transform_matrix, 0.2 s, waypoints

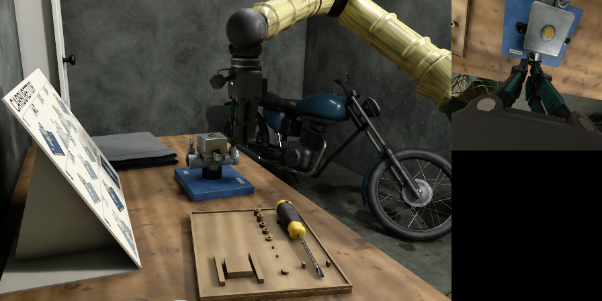R 636 -229 938, 1 0 -100, 22 -98 0, 8. Camera 746 655 1164, -8 -96 -28, -100 8 1
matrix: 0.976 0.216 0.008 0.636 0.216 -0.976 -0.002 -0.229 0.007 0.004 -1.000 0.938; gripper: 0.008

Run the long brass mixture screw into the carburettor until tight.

matrix: 0.970 -0.242 0.010 0.638 -0.242 -0.970 0.002 -0.219 0.009 -0.005 -1.000 0.937; gripper: 0.000
